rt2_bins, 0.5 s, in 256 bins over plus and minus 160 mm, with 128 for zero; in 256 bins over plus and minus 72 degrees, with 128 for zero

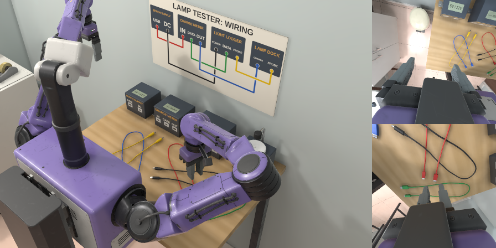R 385 -143 124, -1 -1 -100, 96 -28 0, 25. L 445 417 356, 0 0 -100, 0 -100 0, 94. Base. Camera -326 -681 1104, 59 48 -65, 63 -78 0

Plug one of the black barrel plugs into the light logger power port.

0 115 210 101 128 128 189 187 128 128 128 128 128 128 0 128 128 128
